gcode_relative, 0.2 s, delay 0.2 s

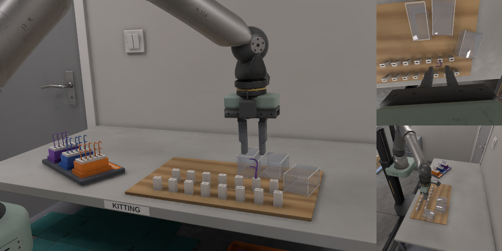R 446 -428 109, 0 -3 -100, 2 -100 3, 29. Base. Camera -343 -639 359, 88 41 -23, 41 -91 -5

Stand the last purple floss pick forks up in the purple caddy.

G91 G1 X-1.2 Y0.5 Z-12.4
